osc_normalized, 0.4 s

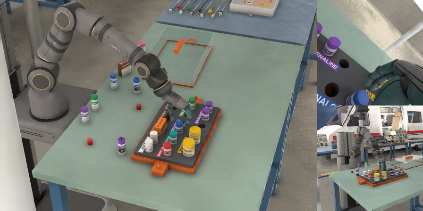R 582 -34 76, 1 3 -100, 99 -17 1, 38, tips 13 13 105, 20 63 106, 4 63 105. Camera 1003 -1361 1120, -29 77 -58, 94 34 -1

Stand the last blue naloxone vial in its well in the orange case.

[-0.409, 0.261, 0.134, -0.016, 0.003, -0.116, -0.04, 0.000, 0.006, 0.000, 0.000, 0.000, 0.000, 0.000, 0.000, 0.000]
